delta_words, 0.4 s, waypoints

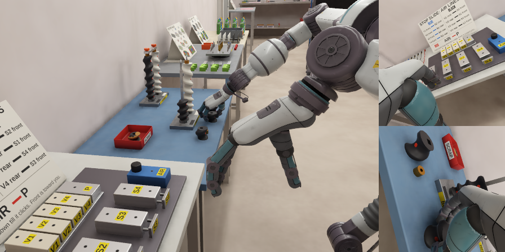R 89 634 1569, -14 87 48, -95 1 -31, 42, tips 21 24 153, 34 83 155, 9 89 155. L 108 335 505, 0 100 0, 100 0 0, 119, tips 22 14 152, 30 -130 154, 6 -130 154. Base. Camera 664, -1 40 92, 100 4 0

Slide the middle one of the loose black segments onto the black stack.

R up 13 ccw 1 close 20t501516498i499494499m500493498 L right 0 tipaway 0 B500500500
